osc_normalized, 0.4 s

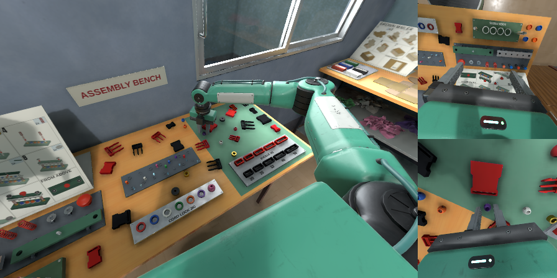R 635 -241 28, -1 0 -100, -70 -71 1, 29. L 386 401 286, -1 0 -100, 0 100 0, 110. Base. Camera 127 -32 570, 61 -28 -74, -42 -91 0

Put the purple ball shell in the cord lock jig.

[0.000, -0.006, -0.049, 0.000, 0.000, 0.000, 0.48, 0.000, 0.000, 0.000, 0.000, 0.000, 0.000, -1.00, 0.000, 0.000, 0.000]
